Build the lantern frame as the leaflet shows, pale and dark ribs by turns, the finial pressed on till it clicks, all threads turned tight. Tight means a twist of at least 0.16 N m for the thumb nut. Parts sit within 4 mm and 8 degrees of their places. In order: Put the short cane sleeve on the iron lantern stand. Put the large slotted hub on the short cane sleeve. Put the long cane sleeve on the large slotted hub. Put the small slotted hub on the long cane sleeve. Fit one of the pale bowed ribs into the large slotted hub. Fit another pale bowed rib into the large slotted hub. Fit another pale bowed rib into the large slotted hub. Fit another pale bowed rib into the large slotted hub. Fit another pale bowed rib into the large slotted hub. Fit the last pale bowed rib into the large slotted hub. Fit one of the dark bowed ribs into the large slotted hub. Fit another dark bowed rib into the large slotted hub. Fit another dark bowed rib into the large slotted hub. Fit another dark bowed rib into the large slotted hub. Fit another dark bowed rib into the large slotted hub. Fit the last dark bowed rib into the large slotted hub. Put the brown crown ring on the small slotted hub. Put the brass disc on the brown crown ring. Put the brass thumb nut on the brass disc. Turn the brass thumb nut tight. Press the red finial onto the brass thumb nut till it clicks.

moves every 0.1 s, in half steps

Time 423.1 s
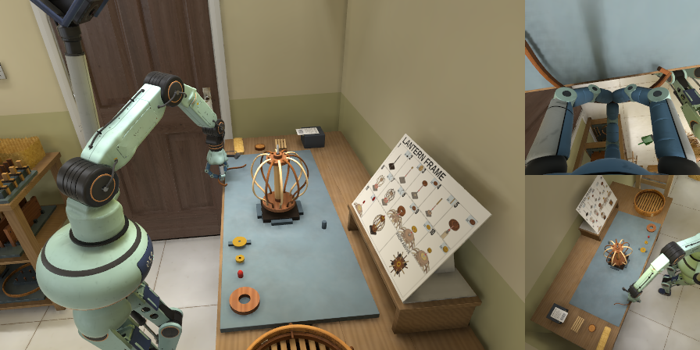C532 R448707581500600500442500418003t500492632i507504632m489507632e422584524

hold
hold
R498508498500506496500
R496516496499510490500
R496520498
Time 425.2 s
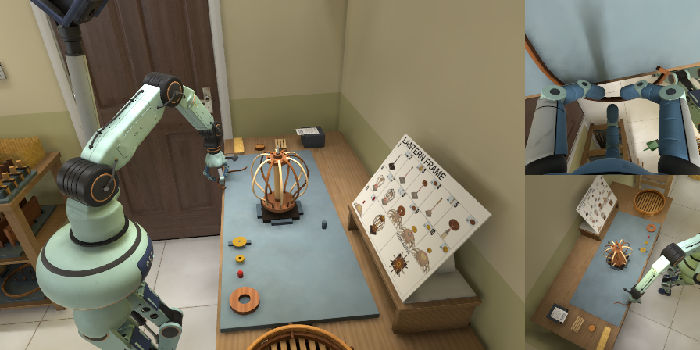C532 R448709581505600499439502421025t500479632i518510632m482511633e421585525

R494464497486500485500
R489470491473500473500
R487480491468498461500
R487488491469498451500
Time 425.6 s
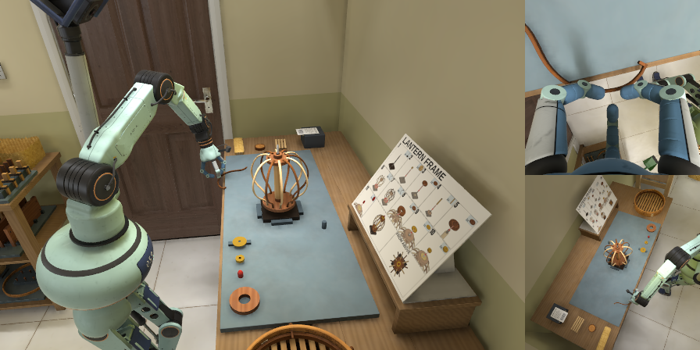C532 R446703579527595481440501420025t500479632i518510632m482511633e414584528

R487492489472496445500
R489494489478494442500
R489496489482490442500
R489496489488488441500
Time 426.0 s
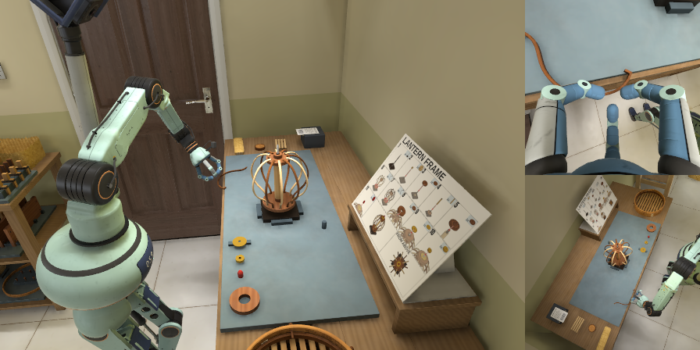C532 R445701576563572471447513416025t500479632i518510632m482511633e401590535

R489494489492484441500
R489496487496480440500
R489496487500476442500
R491496487504470445500
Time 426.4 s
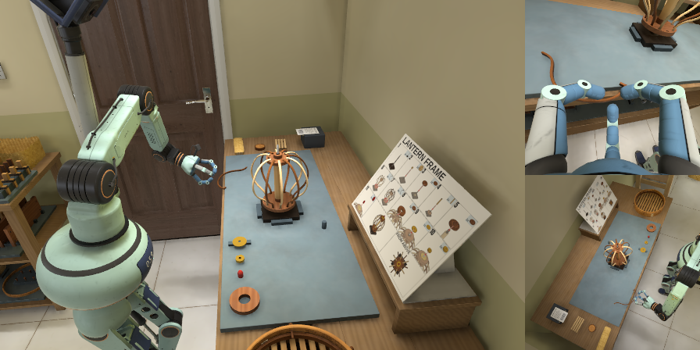C532 R444699574588543480466528410025t500480632i518510632m482511633e391598540

R491496487509466451500
R490496485513462454500
R492496483516458460500
R492498485519458470500
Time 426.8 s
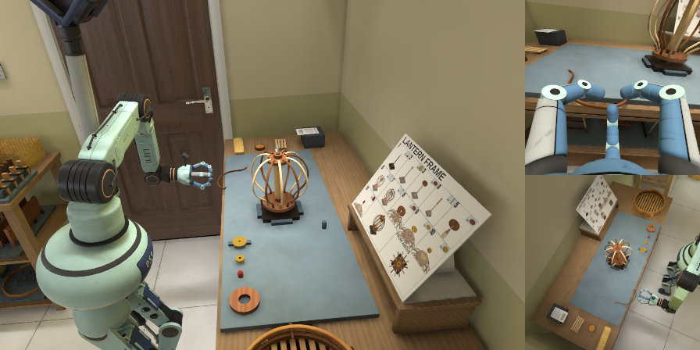C532 R442697571599509513507544411025t500480632i518510632m482511633e387606543

R495498487518464480500
R497498490513474489500
R497500494508486495500
R498500498504494498500
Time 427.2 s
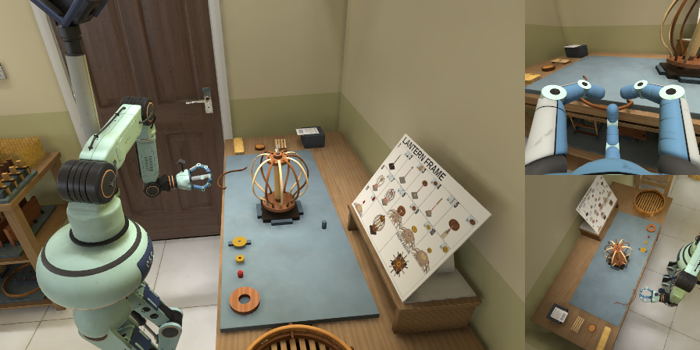C532 R441696570596501529525551418025t500480632i518510632m482511633e389609543

R500500500
hold
hold
hold
R500516500
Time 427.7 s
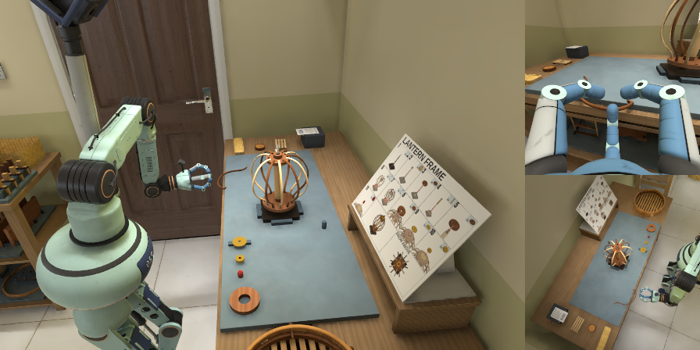C532 R441696570596500530525551418025t500480632i518510632m482511633e389610543

R500534500
R504548502498500500500
R508552503
R519540504
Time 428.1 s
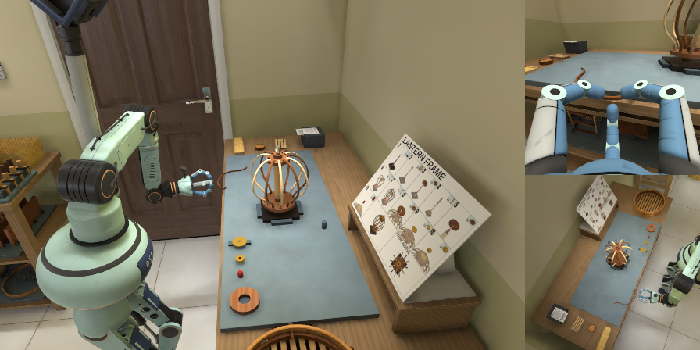C532 R442706570596500529525550417025t500480632i518510632m482511633e390619545

R527522507
R529510509
R527504507
R517500504
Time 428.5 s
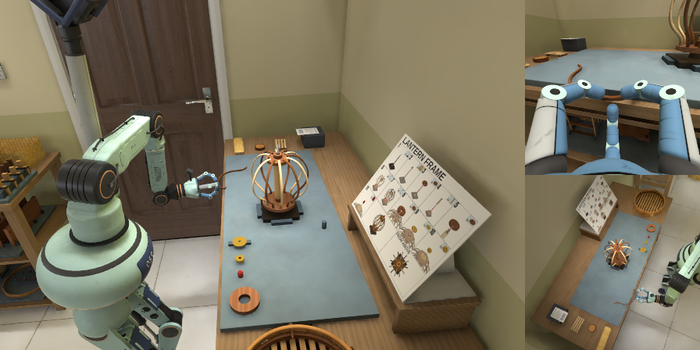C532 R448709572596500529525550417025t500480632i518510632m482511633e395622544

R508498503
hold
hold
hold
Rt500504501i496498501m505497500
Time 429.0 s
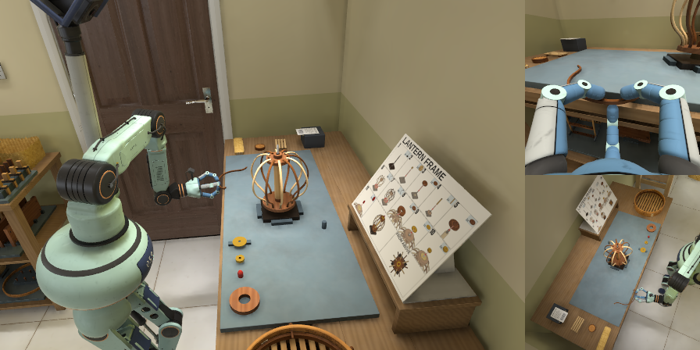C532 R449709572596500530525550417025t500480632i518510632m482511633e396622544

hold
Rt500504500i496498500
Rt500504500i495497500m505497500
Rt500504500i495497500m505497500
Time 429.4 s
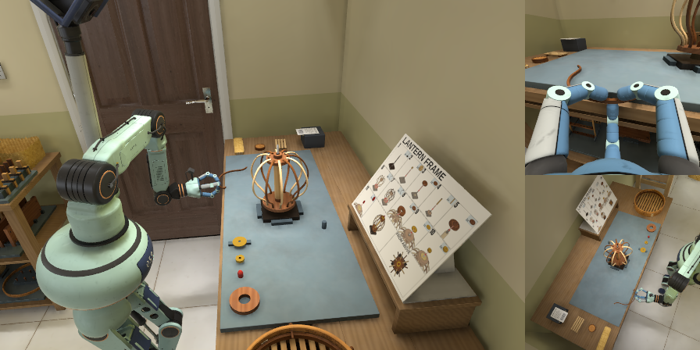C532 R449709572596500530525550417014t500485633i513508633m487507633e396622544

Rt500504500m502498500
Rt500499500i495497499m500500499
Ri494497499
Ri494497499
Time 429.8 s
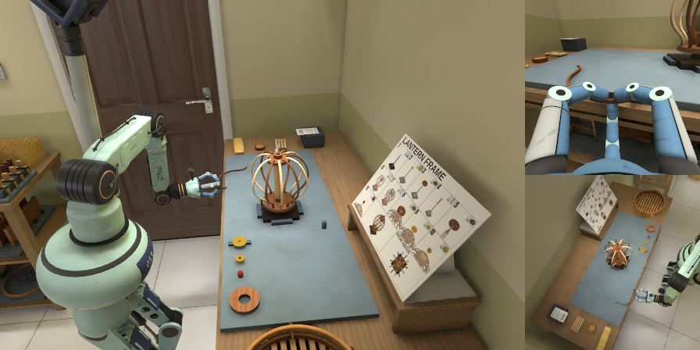C532 R449709572596500530525550417011t500485633i509504634m487507634e396622544

Rt500502499i498500498m503498498
Rt500504498i498500497m505497497
Ri498500497
hold
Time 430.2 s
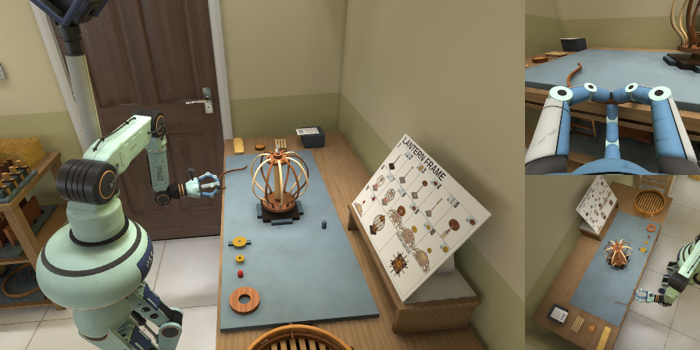C532 R449709572596500530525550417008t500487632i509503632m487507633e396622544

hold
hold
hold
Rt500503499i495499497m507497496
Rt500505497i492497495m510495494
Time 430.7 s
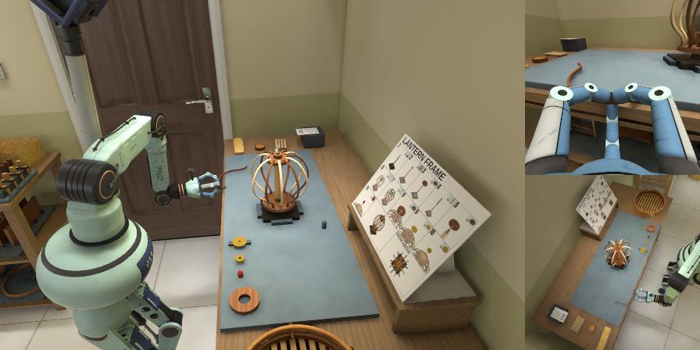C532 R449709572596500530525550417007t500488632i508503632m488507633e396622544

Rt500505497i491497494m511494493
Rt500505497
Ri492499496
hold
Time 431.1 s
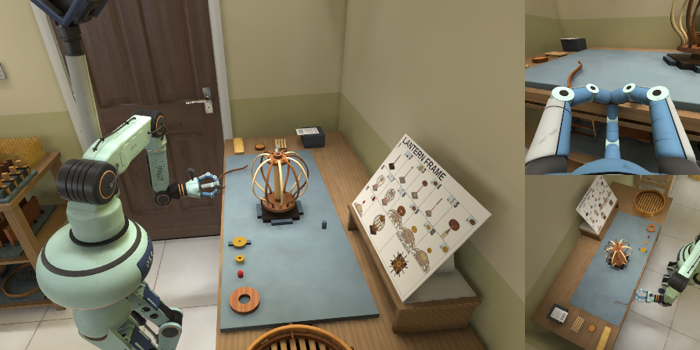C532 R449709572596500530525550417004t500490631i507501630m488507633e396622544

hold
R500488500i493500496
R504472500
R512454501
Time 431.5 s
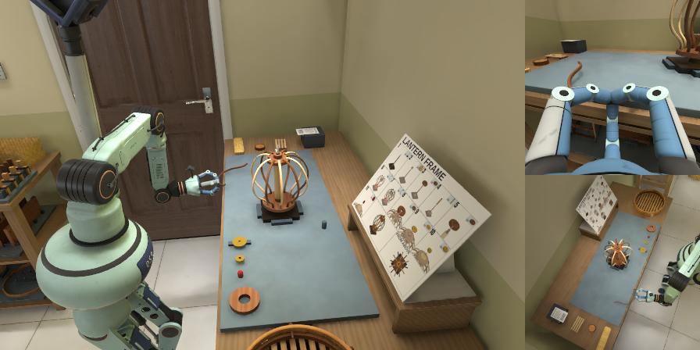C532 R450704572595500530525550417004t500490631i507501631m488507633e396619544

R520438502
R518420502
R510412501
R502426500
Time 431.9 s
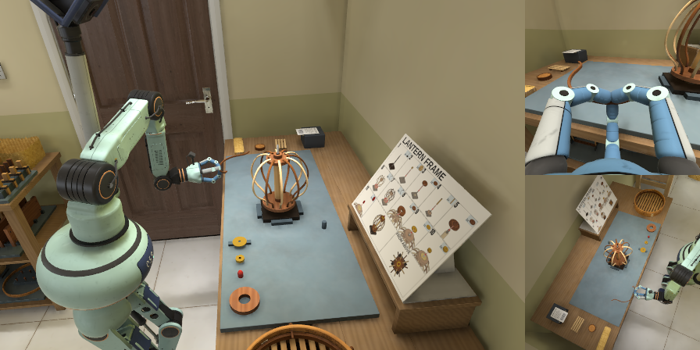C532 R453690573595501530525550417004t500490631i507501631m488507633e398603540

R500450500i492501496m511493492
R500474502
R500490502
hold
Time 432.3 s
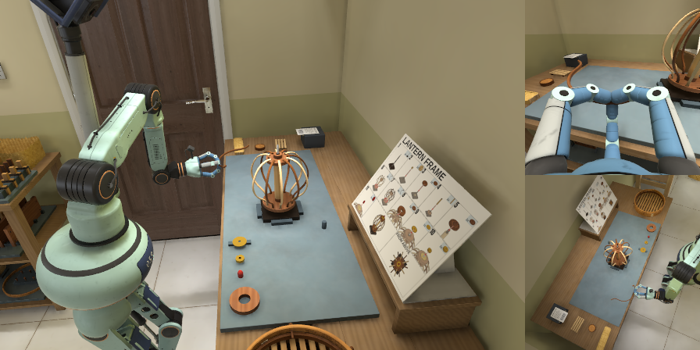C532 R453682573596501530525550417004t500490631i507501631m488506633e398596539

hold
R500500500
hold
Ri492502497
hold
B500499500
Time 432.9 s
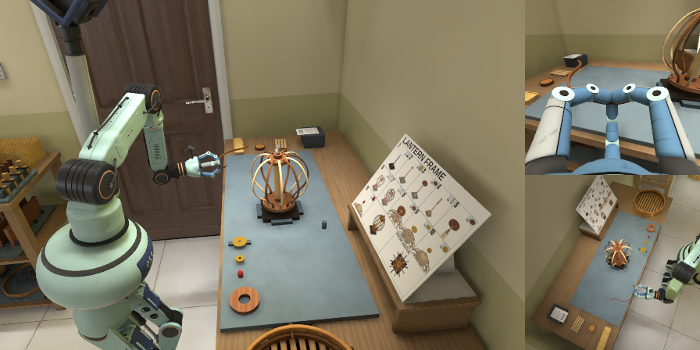C532 R453682573596500530525550417004t500490631i507502631m488506633e398596539

B501495500
B503488501
B505481501
B506474501
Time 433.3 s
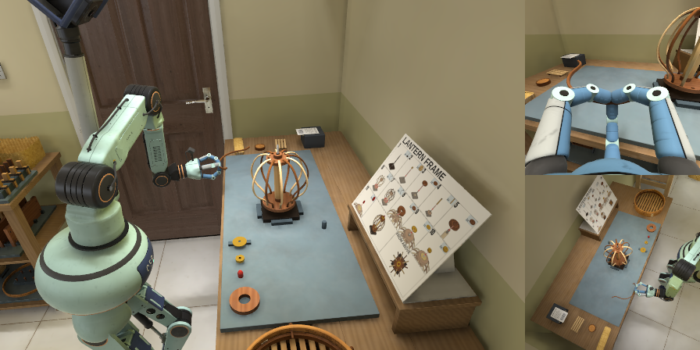C532 R454683567595500530526550417004t500490631i507502631m488506633e399596534

B507470501
B508468501
B508470501
B507474501
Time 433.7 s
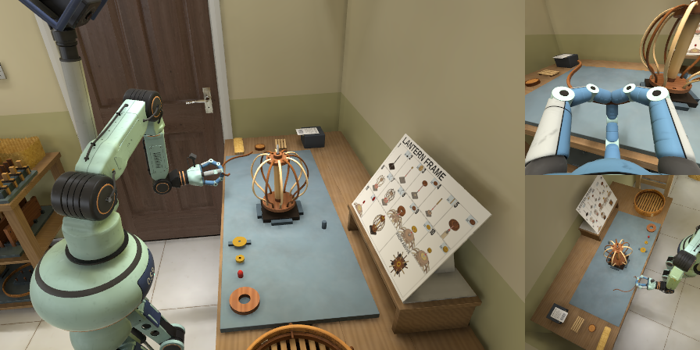C532 R458682554595500530526550417004t500490631i507502631m488506633e403596521

B505480501
B503487501
B501494501
hold
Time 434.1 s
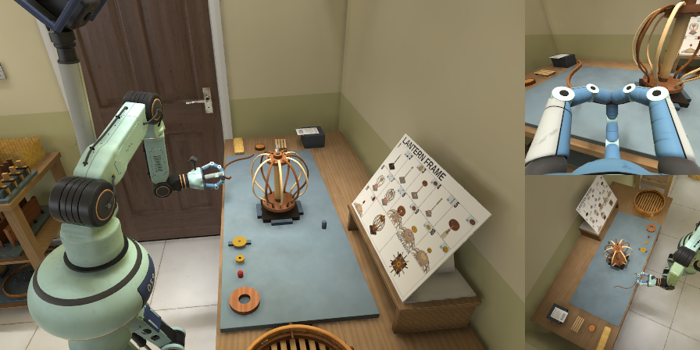C532 R459682549595500530526550418004t500490631i507502631m488506633e405596515

Rt500503498i492503497m511493491
hold
hold
hold
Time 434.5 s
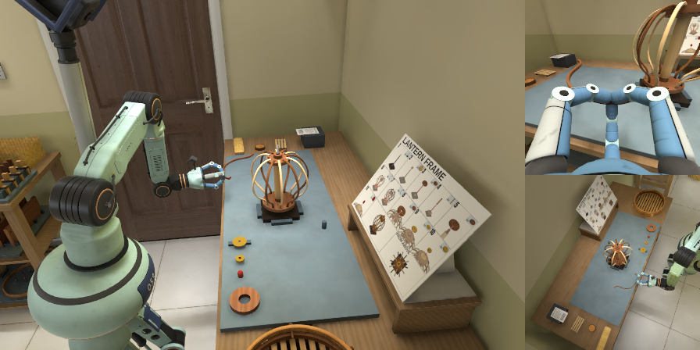C532 R459682550595500530526550418004t500490631i506502631m487506633e405596515

Ri493498495m511495493 B500501500
B499503499
B499504499
hold
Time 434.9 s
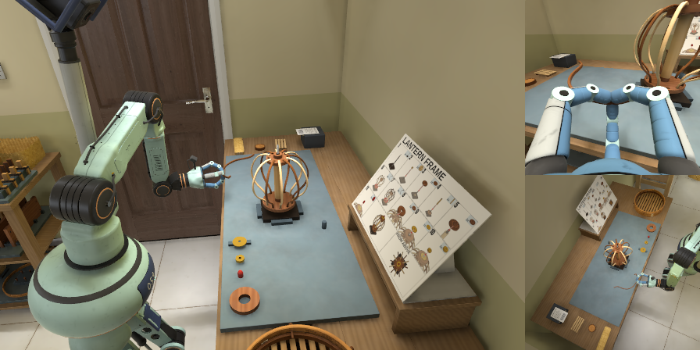C532 R459682551595500530526550417004t500490631i507501630m488507633e405596516

hold
hold
hold
hold
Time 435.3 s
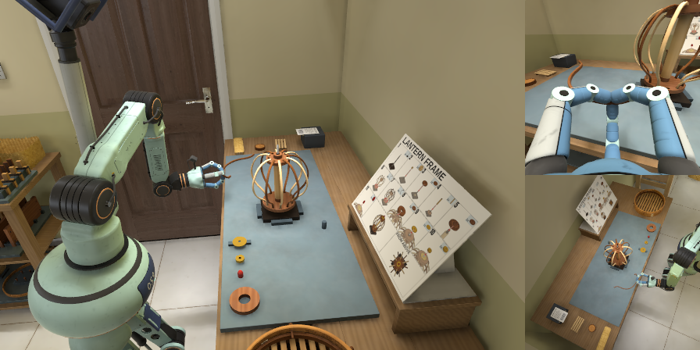C532 R459682551595500530526550417004t500490631i507501630m488507633e405596516

B501500501
hold
hold
Rt500504498i492500496m510493493
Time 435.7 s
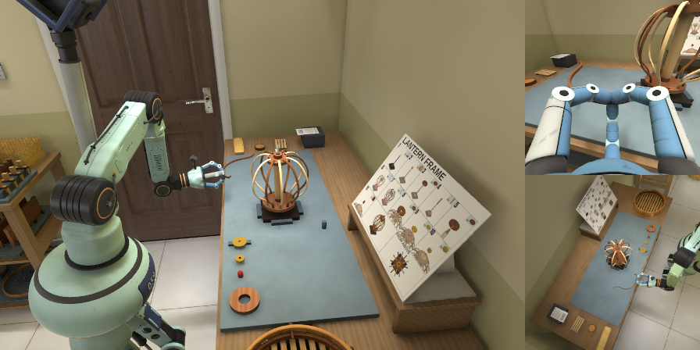C532 R459682551595500530526550418004t500490631i507501630m488507633e405596516

hold
hold
hold
R501494506513502507500
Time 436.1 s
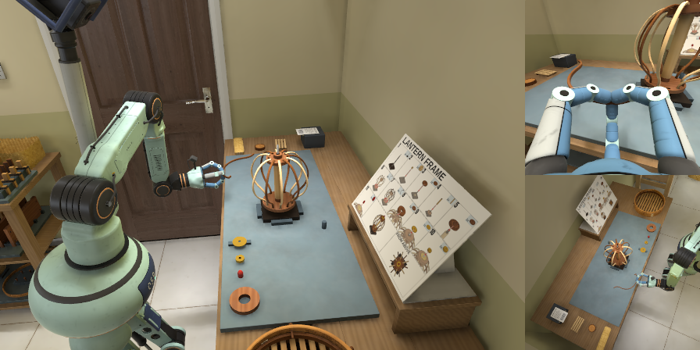C532 R459682551595501530526551418004t500490631i507501631m488506633e405596516

R499486512526506513500
R498480516540510518500
R498476520548512521500
R499472524555512524500
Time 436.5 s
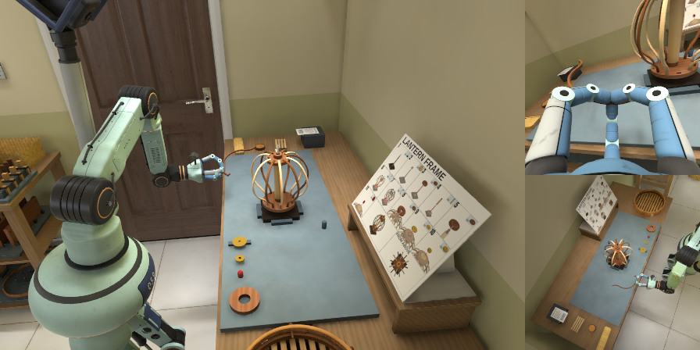C532 R459678555597506524511577437004t500490631i507501631m488506633e403591515

R497472524557514526500
R497472524559514526500
R498472522557516526500
R498472522557516524500
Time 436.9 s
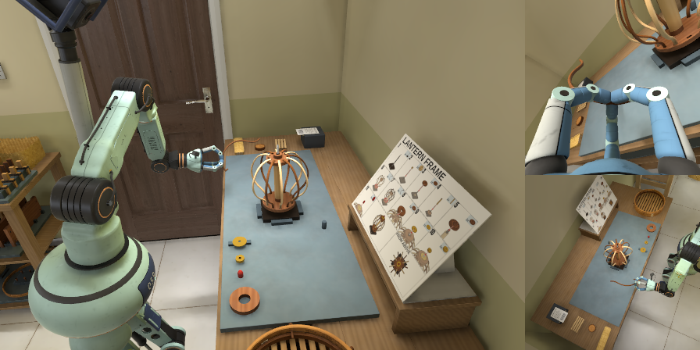C532 R458673559597515519491595470004t500490631i507501631m487506633e401584512

R498472522557516524500
R498472522557518524500
R498472522557518524500
R498474522557518524500
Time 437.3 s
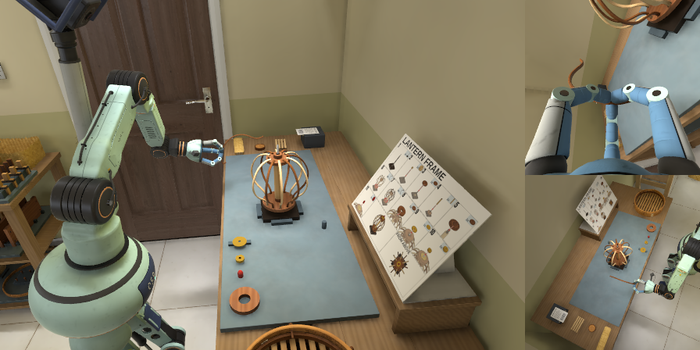C532 R458667565595527514471593521004t500490631i506501631m487506633e400578508

R500474520557520524500
R500474516555520524500
R496474515555522526500
R491474513555522526500
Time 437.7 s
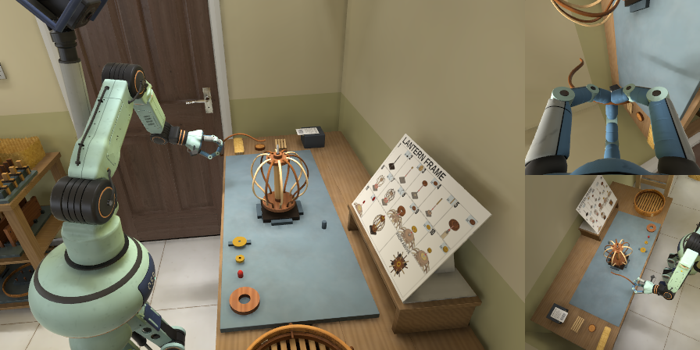C532 R457661568591539513462569561004t500490631i506502631m487506633e400571504

R489474513553522525500
R487474511553522527500
R485474508553524527500
R480472504551524527500
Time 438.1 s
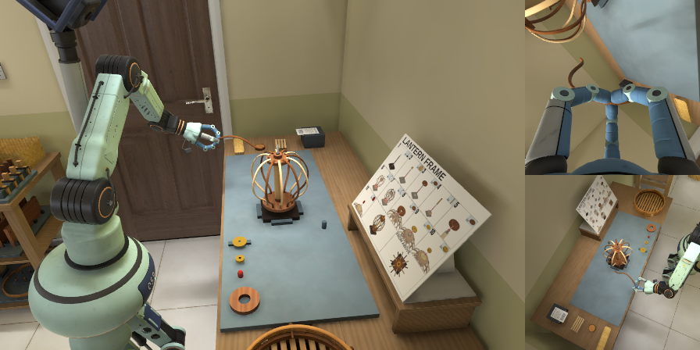C532 R454656571585551515466531589004t500490631i506502631m487506633e400564499

R476472503551526529500
R476474499551526529500
R477476494550528531500
R481478490548530531500
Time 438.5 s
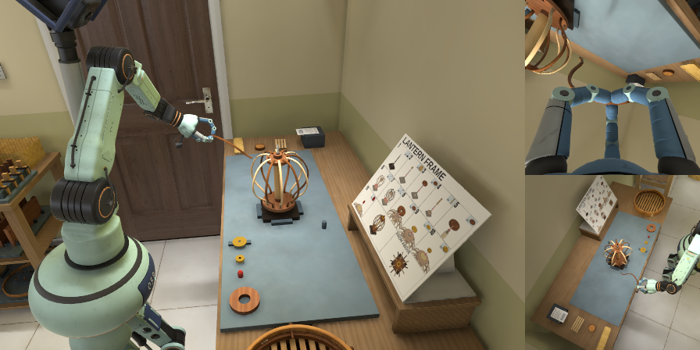C532 R448651570576562520483489598004t500490631i506502631m487506633e399557491

R487478487545534529500
R494480483545536527500i493501496m511493492
R504482477543538526500
R517484468541542526500
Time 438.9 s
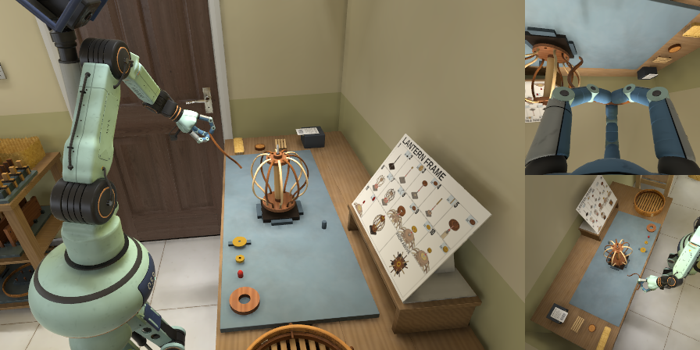C532 R447647566568570522516456588004t500490631i506502630m487506633e400551483

R530490459537544522500i493498496m511495493
R543494449532548519500
R552496444530548515500
R556498444530550513500
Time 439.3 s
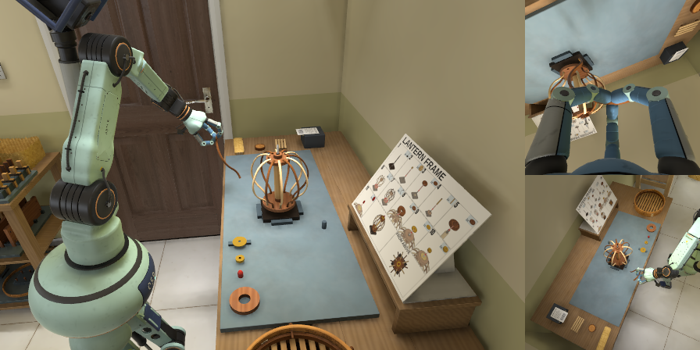C532 R457646555565574517550441563004t500490631i507501631m488507633e404547476

R556500444529550511500
R554500444527550509500
R556498444527550509500
R556498444529552507500
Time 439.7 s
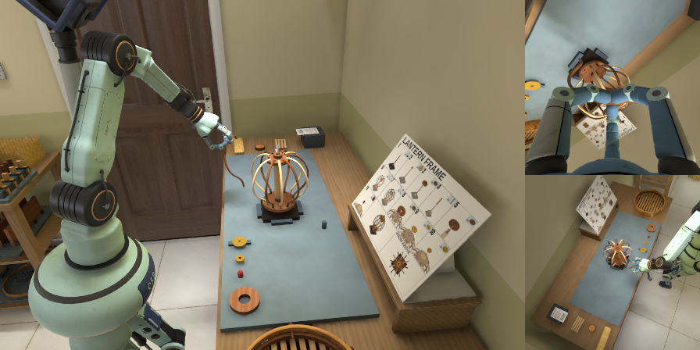C532 R469645542564576508573436526004t500490631i507501631m488507633e409545471

R556500444531552507500
R556498444531552505500
R556498444529554505500
R554500444528552503500
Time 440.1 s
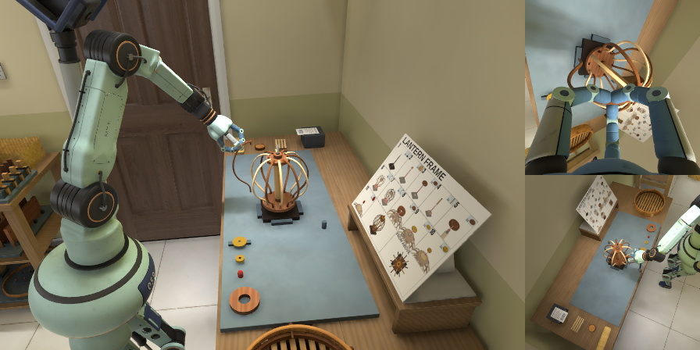C532 R482645530562578500577439481004t500490631i507501631m488507633e413544466

R553500448528550501500
R542498457522540502500
R529498471516528500500
R516500482508516499500
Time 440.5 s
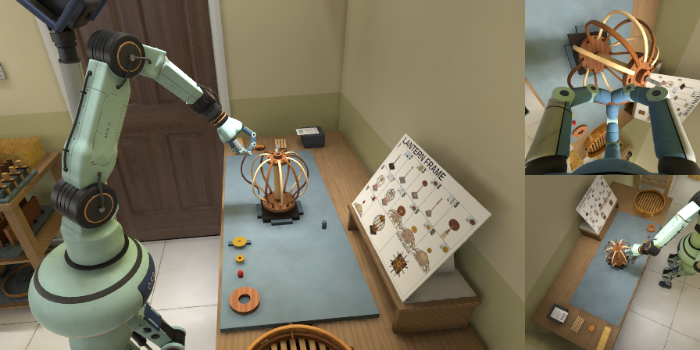C532 R490645522561579496569445453004t500490631i507501631m488507633e416544463

R507500491504508500500
Ri492499495m510493493
hold
hold
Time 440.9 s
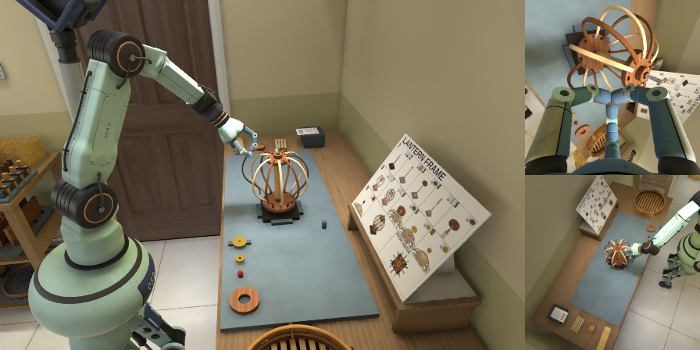C532 R491645521561579496567445450004t500490631i506501630m487506633e417544463

R510512501496496500500
R522522500494494501500
R524528499496494500500
R518526498498494500500
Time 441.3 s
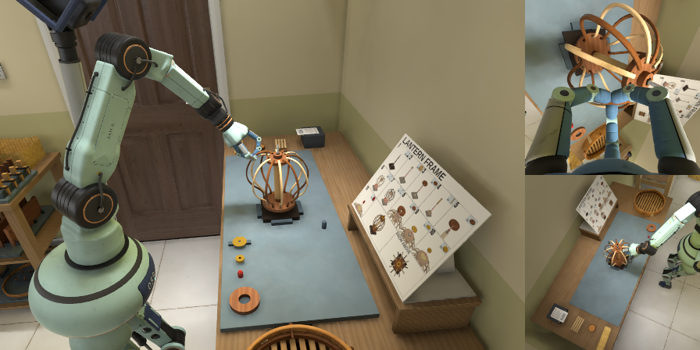C532 R495650521561579496569444454004t500490631i506501630m487506633e419546465

R508516499
R504506500
R502502500
hold
hold
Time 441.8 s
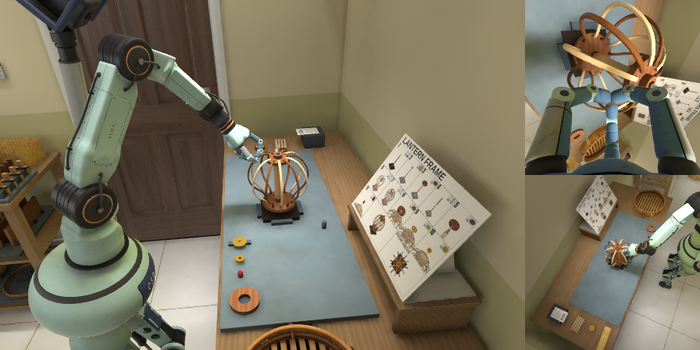C532 R496651521561579496570444455004t500490631i506501630m487506633e421547466

hold
hold
R500500500496502500500
R500500502494502503500
R500500502494502503500
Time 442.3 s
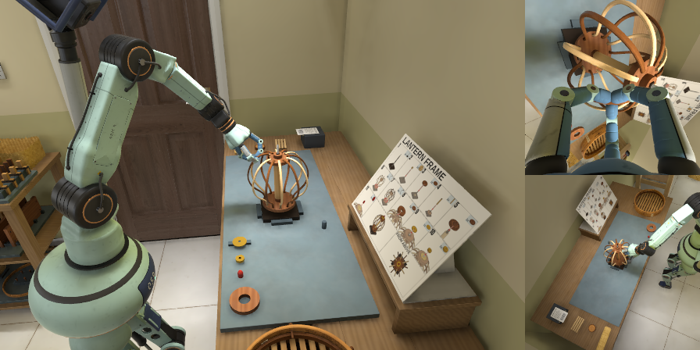C532 R496651521560580494570444456004t500490631i506501630m487506633e421547467

hold
hold
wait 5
R500502500
hold
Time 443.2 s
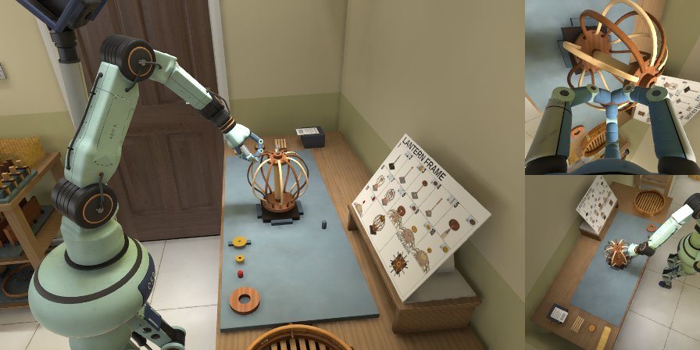C532 R496652521560580492570443456004t500490631i506501630m487506633e421547467

R500504500
R500504500
R500506500
R500506500
